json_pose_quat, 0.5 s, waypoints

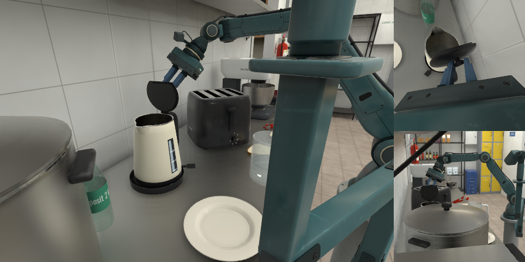R 547 279 297, 23 64 -73, 87 20 45, 22. Camera -41 648 412, 71 -60 -37, -65 -76 -2
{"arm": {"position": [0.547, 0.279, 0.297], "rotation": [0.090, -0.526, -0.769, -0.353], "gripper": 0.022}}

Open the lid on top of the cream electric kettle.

{"arm": {"position": [0.546, 0.278, 0.297], "rotation": [0.088, -0.524, -0.770, -0.354], "gripper": 0.034}}
